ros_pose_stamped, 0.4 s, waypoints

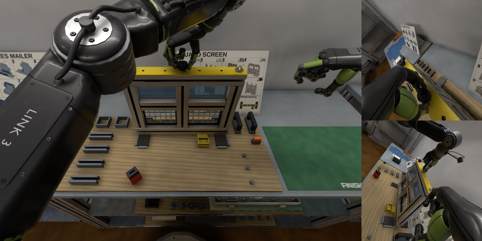R 463 -341 343, 12 32 -94, 32 88 35, 25, tips 16 19 106, 17 75 108, 6 44 74, -10 40 66, -22 39 59. L 569 -10 354, 0 0 -100, -29 -96 0, 26, tips 14 -27 123, 23 -68 125, 6 -67 124, -10 -40 62, -21 -40 56. Base. Head 0 49. Camera 101 -5 626, 66 0 -75, 0 -100 0
right_pose: {position: {x: 0.4631, y: -0.3413, z: 0.3433}, orientation: {x: 0.173, y: 0.969, z: 0.173, w: 0.032}}
right_gripper: {position: 0.0249}
right_thumb: {thumb_x: 0.0163, thumb_y: 0.0192, thumb_z: 0.1065}
right_index: {index_x: 0.0167, index_y: 0.0746, index_z: 0.1080}
right_middle: {middle_x: 0.0062, middle_y: 0.0436, middle_z: 0.0741}
right_ring: {ring_x: -0.0100, ring_y: 0.0402, ring_z: 0.0658}
right_little: {little_x: -0.0216, little_y: 0.0390, little_z: 0.0594}
left_pose: {position: {x: 0.5690, y: -0.0104, z: 0.3543}, orientation: {x: 0.989, y: -0.148, z: 0.001, w: 0.000}}
left_gripper: {position: 0.0257}
left_thumb: {thumb_x: 0.0141, thumb_y: -0.0270, thumb_z: 0.1234}
left_index: {index_x: 0.0235, index_y: -0.0679, index_z: 0.1246}
left_middle: {middle_x: 0.0063, middle_y: -0.0674, middle_z: 0.1239}
left_ring: {ring_x: -0.0098, ring_y: -0.0399, ring_z: 0.0618}
left_little: {little_x: -0.0209, little_y: -0.0399, little_z: 0.0556}
base: {forward: 0.0000, left: 0.0000, turn_left: 0.000}
head: {pan: 0.000, tilt: 0.849}

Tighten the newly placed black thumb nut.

right_pose: {position: {x: 0.4635, y: -0.3411, z: 0.3432}, orientation: {x: 0.174, y: 0.969, z: 0.170, w: 0.032}}
right_gripper: {position: 0.0250}
right_thumb: {thumb_x: 0.0162, thumb_y: 0.0191, thumb_z: 0.1065}
right_index: {index_x: 0.0167, index_y: 0.0746, index_z: 0.1079}
right_middle: {middle_x: 0.0062, middle_y: 0.0437, middle_z: 0.0734}
right_ring: {ring_x: -0.0100, ring_y: 0.0404, ring_z: 0.0655}
right_little: {little_x: -0.0214, little_y: 0.0391, little_z: 0.0594}
left_pose: {position: {x: 0.5696, y: -0.0096, z: 0.3548}, orientation: {x: 0.956, y: -0.292, z: 0.001, w: -0.001}}
left_gripper: {position: 0.0112}
left_thumb: {thumb_x: 0.0162, thumb_y: -0.0368, thumb_z: 0.1213}
left_index: {index_x: 0.0232, index_y: -0.0636, index_z: 0.1236}
left_middle: {middle_x: 0.0062, middle_y: -0.0643, middle_z: 0.1231}
left_ring: {ring_x: -0.0098, ring_y: -0.0399, ring_z: 0.0589}
left_little: {little_x: -0.0209, little_y: -0.0401, little_z: 0.0530}
base: {forward: 0.0007, left: 0.0004, turn_left: -0.001}
